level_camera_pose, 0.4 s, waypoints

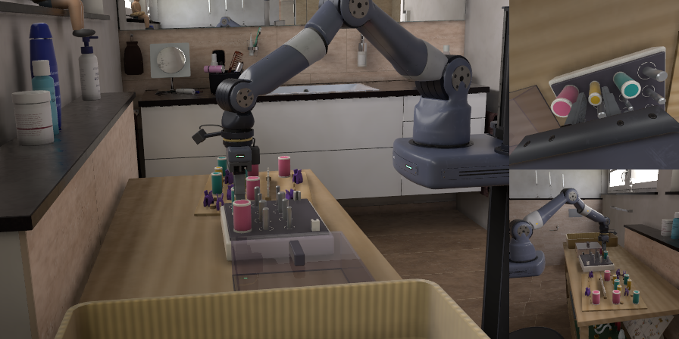R -43 368 1287, 0 100 1, -10 -1 100, 31. Base. Camera 1256, -1 23 97, 100 3 0
R489592572500600501490499600031 B500500500

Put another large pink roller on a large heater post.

R489585573500600500490500599031
